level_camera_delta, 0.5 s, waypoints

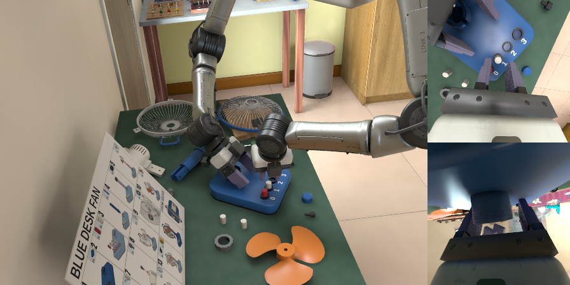R 28 757 967, 65 71 -29, 41 0 91, 70. L 85 713 912, -4 93 37, 100 1 10, 29. Base. Camera 812, -5 55 83, 100 9 0

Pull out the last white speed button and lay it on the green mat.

R501507500500500501501 L499535515500499499471 B500500500
